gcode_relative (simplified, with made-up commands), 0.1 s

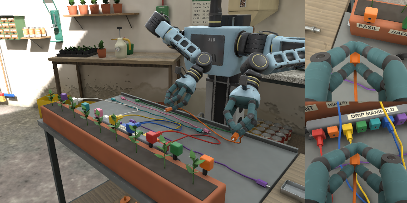R 479 92 142, 74 -17 -65, -21 -98 1, 0, tips 19 -3 130, 19 5 133, -19 6 131, -19 -11 131. L 557 408 168, 72 17 -67, 22 -97 -1, 0, tips 19 3 130, 19 -5 132, -19 -10 131, -19 7 130. Base. Camera 1146 689 478, -65 -68 -34, -72 70 -3

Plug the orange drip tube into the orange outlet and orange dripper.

T1 G91 G1 X4.9 Y3.3 Z-16.4 A-0.3 B0.1 C1.8 S0.0
T2 G91 G1 X8.5 Y-1.4 Z-4.5 A0.2 B0.1 C-2.3 S0.2
